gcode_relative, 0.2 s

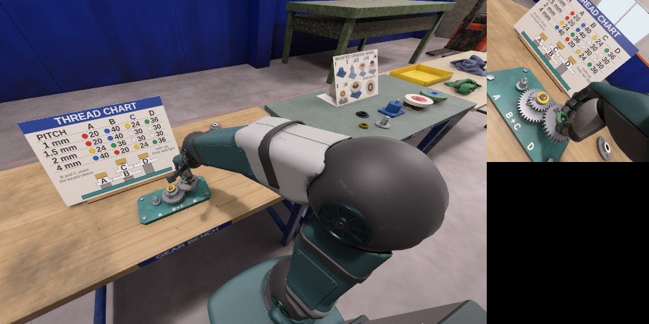R 472 169 962, -1 1 -100, 94 33 0, 20, tips 16 30 124, 22 66 125, 5 64 124. Base. Camera 16 142 1446, 66 -27 -70, -38 -93 0

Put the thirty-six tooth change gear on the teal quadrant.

G91 G1 X-0.1 Y0.2 Z-2.9 A0.6 B0.4 C-0.6 S5.2
